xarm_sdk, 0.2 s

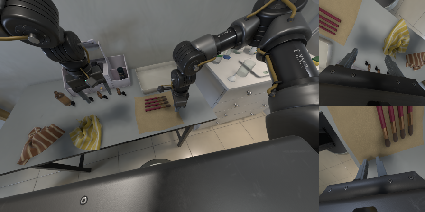R 419 -162 80, 0 0 -100, 100 -8 0, 24. L 465 189 201, 0 1 -100, -36 93 1, 80. Base. Head -11 55. Camera 121 -14 558, 56 -11 -82, -19 -98 0
right.set_servo_cartesian([418.8, -162.3, 80.3, 179.8, 0.1, 85.5])
right.set_gripper_position(182)
left.set_servo_cartesian([465.3, 189.1, 200.7, 179.6, -0.1, -159.2])
left.set_gripper_position(618)
base.move(0.0, 0.0, 0.0)
head.move(-10.8, 55.4)

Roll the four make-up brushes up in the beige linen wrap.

right.set_servo_cartesian([440.9, -164.5, 81.5, 179.9, 0.1, 86.3])
left.set_servo_cartesian([477.8, 172.6, 188.3, 179.8, 0.1, -150.6])
left.set_gripper_position(595)
base.move(-0.1, 0.0, 0.0)
